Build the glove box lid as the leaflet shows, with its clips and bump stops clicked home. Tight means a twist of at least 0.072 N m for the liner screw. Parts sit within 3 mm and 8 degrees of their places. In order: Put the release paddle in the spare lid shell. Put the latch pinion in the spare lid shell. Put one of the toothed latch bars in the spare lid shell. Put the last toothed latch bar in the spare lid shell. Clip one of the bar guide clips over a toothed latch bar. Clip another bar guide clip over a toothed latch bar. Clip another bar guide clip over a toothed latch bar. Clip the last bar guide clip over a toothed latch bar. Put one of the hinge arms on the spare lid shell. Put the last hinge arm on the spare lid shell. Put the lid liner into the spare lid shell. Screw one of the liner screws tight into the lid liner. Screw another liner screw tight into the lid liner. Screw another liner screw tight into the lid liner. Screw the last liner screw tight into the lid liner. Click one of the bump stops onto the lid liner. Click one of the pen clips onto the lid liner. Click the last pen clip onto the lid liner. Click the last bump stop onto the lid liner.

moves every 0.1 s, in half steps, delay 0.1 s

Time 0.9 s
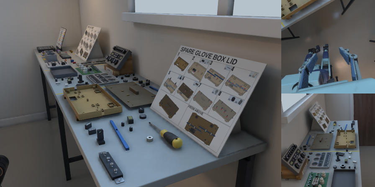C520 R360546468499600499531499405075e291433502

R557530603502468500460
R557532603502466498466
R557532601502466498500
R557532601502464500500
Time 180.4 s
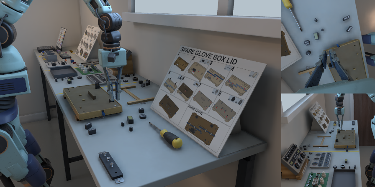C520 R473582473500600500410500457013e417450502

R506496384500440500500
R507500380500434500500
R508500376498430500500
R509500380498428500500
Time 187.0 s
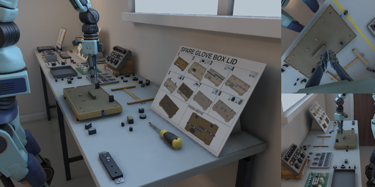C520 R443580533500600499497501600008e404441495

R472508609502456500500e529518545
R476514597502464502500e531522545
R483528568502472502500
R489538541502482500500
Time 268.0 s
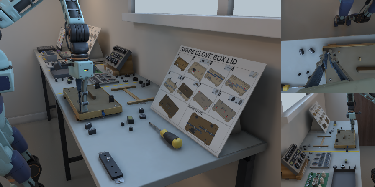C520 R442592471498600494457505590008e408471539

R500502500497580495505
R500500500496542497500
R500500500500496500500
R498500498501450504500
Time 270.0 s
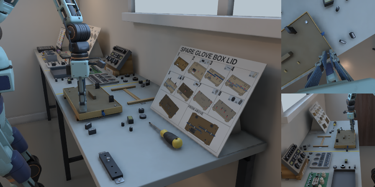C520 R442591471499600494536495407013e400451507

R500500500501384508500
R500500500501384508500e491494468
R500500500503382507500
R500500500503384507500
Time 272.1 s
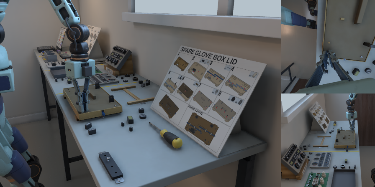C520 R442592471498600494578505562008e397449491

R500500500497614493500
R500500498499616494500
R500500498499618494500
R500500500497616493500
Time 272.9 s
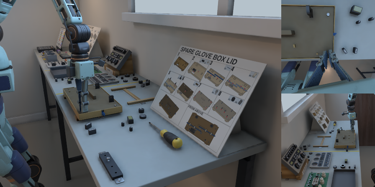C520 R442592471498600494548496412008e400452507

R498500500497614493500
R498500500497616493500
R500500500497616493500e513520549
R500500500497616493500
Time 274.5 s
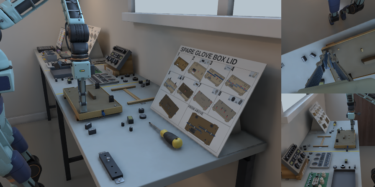C520 R442592471498600494481505598008e409476543

R500498498500498500500
R498498498500450502500
R500498500499416504500e493472481
R500500500501396506500
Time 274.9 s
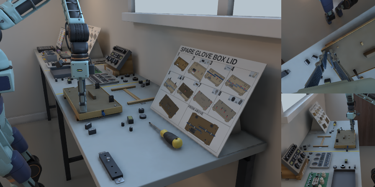C520 R442591471499600494468506594013e408472540

R500500500501388508500
R500500500501384508500
R500498500503382507500e488466460
R500498500503384507500
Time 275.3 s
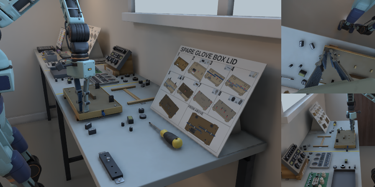C520 R442591471498600493408501538013e406464532

R500500500501382508500
R500500500501384508500
R500500500503384507500
R500500500503384507500
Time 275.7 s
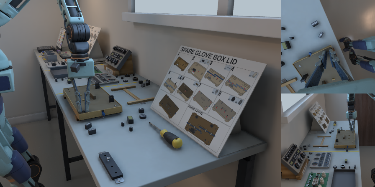C520 R442591471498600493412495453013e404458522

R498500500501384506500
R500498500501384508500e492482462
R500498500501382508500
R500500500503382509500
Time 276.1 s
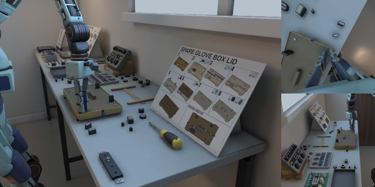C520 R442591471498600493482493402013e401453512

R498500500503386507500
R500500500503384507500
R500500500501384506500e491492466
R500500500501382506500
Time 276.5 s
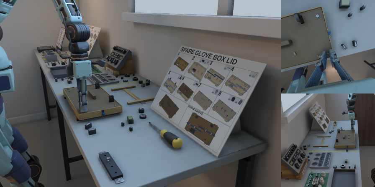C520 R442591471498600494564496423013e399450503

R500500502501384508500
R500500500501384508500
R500500500503384507500
R498500500503382507500
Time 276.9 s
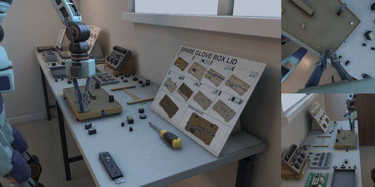C520 R442591471498600493600502500013e397449495

R498500500503388507500
R500502500501398506500e496500475
R500504500501420504500
R500502502502460502500
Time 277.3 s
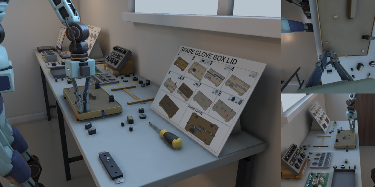C520 R442592471499600494568506573013e396449488

hold
R500500500500500500500
hold
R500500498500500500495
hold
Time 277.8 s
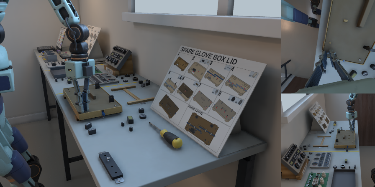C520 R442592471499600494560506580013e396449488

R500500500
hold
R498500500500516500500
R498502500498550498497
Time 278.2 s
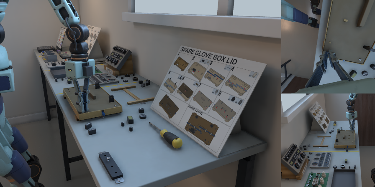C520 R442592471499600494561506579008e396449488

R498502500499582496500
R500502500499602494500
R500502500499614494500
R500502500497616493500
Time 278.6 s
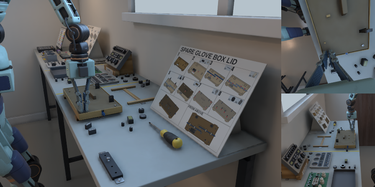C520 R442592471499600494597503526008e397449494

R500502500497616493500e513506547
R500502500497616493500
R500502500499616494500
R500500500499618494500
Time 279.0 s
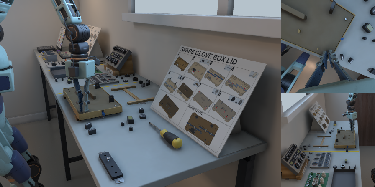C520 R442592471499600494581497441008e399450503

R500500500497616493500
R500500500497616493500e511516548
R500502500497616493500
R500502500497616493500
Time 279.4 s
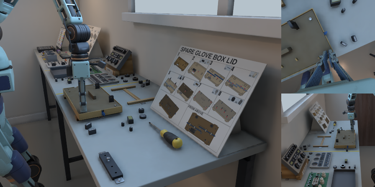C520 R442592471498600494506494400008e402453512

R500502500497616493500
R500502500499616492500
R500502500497616491500e513524549
R500502500497616493500
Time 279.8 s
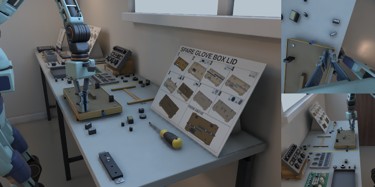C520 R442592471499600494426495433008e404458522

R500502500497616493500
R500502498499616494500e511534546
R500502498499614494500
R500502500497616493500
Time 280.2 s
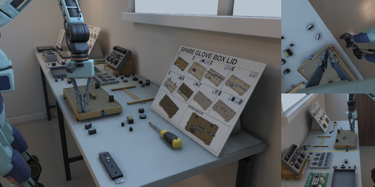C520 R442592471498600494401499514008e406465531

R500502500497616493500e511538546
R500502498497616493500
R500502498497614493500
R500502498497602493500
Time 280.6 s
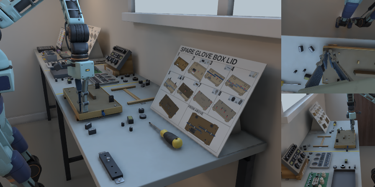C520 R442592471498600494448504585008e409473540

R500500498499580496505e506530527
R500500498498542498500
R500498498498498500500
R498498500500452502500
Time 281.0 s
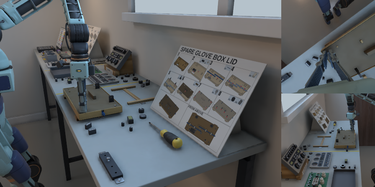C520 R442592471498600494492506600013e409476543

R500498500501418504500
R500500500501398506500
R500500500501388508500e491466468
R500500500501386508500
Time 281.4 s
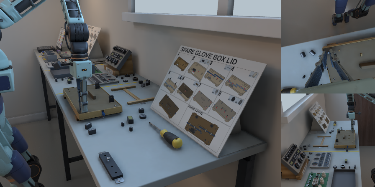C520 R442591471499600494434504575013e407469537

R500500500501386506500
R500498500503388507500e490466462
R498498500503386507500
R500500502501386506500
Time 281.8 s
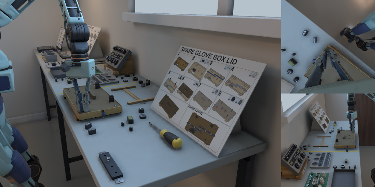C520 R442591471498600494400498499013e405461528

R500500500501386506500
R500500500501386508500
R500500500501386508500
R500500500503386507500e490482460
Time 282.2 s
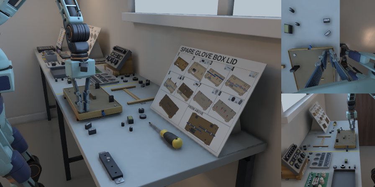C520 R442591471498600493437494423013e403455518

R500500500503386507500
R498500500501388508500
R500498500501386506500
R500498500503388507500
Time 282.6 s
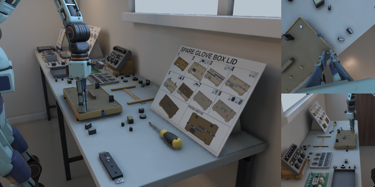C520 R442591471498600493518494402013e400452509

R500500500501386506500
R500500500501384506500
R500500500501388508500
R500500500501386508500
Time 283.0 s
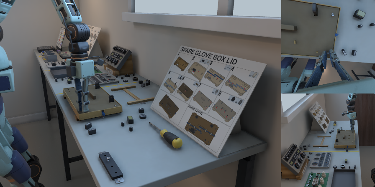C520 R442591471499600494587498451013e398450500

R500500500503388507500e493494468
R498500500503388507500
R500500500501392506500
R500502500501402506500
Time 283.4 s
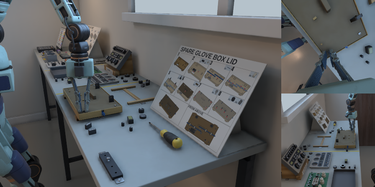C520 R442591471498600494594504534013e397449493

R500504500501422504500
R500504500502460502500
hold
R500500500500500500500
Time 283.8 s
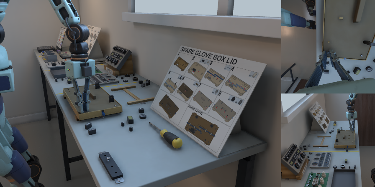C520 R442592471498600494569506572013e396449489

hold
R500500500500500500495
hold
hold
R498500500500502500497
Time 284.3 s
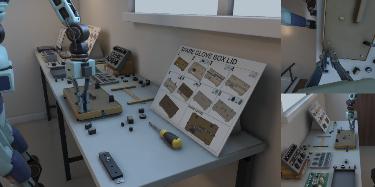C520 R442592471498600494569506572009e396449489

hold
hold
R498500500500512500500
R498500500500546498500
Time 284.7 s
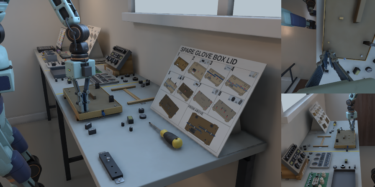C520 R442592471499600494570505571008e396449489

R498500500499580496500
R498500500499600494500
R498500500499608494500
R498500500499610496500e511506544
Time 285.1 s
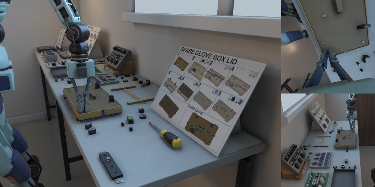C520 R442592471499600494598502517008e397449495

R498500500497612495500
R500500500497612493500
R500502500497612493500
R500504500499610494504
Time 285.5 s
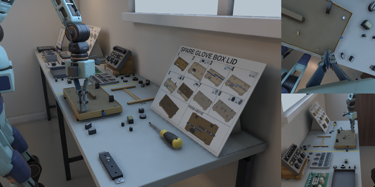C520 R442591471499600494578497438002e399451504

R502504500499612494506
R502504500499576496500
R502504500498530500500
R502504500
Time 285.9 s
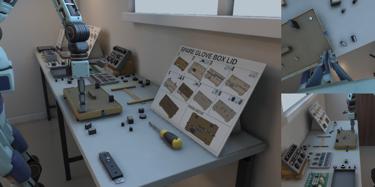C520 R442591471499600494523494403005e401452509

R502504500500500500500
hold
hold
R500500500500500500500
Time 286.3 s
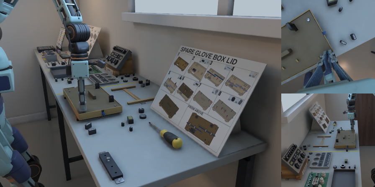C520 R442591471498600494522494403005e401452509

hold
hold
hold
hold
R502500500500498500508
